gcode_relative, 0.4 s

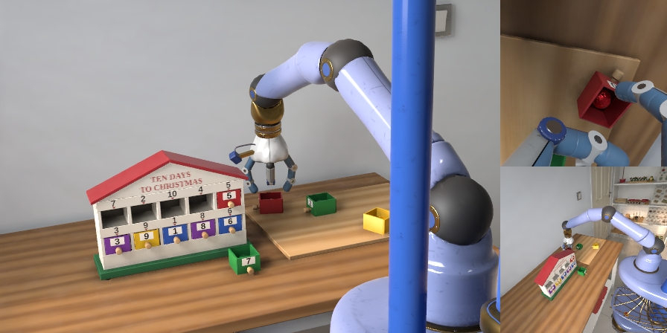R 679 81 72, 14 -5 -99, 94 -30 14, 60, tips 0 29 102, 37 22 147, -37 21 147. Base. Camera -856 625 683, 90 -29 -32, -32 -95 -5

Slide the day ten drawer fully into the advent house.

G91 G1 X0.0 Y0.0 Z0.0 A0.0 B0.0 C0.0 S66.0
M100 (index) 3.3 2.4 -0.6
M100 (middle) -3.7 1.4 -0.7
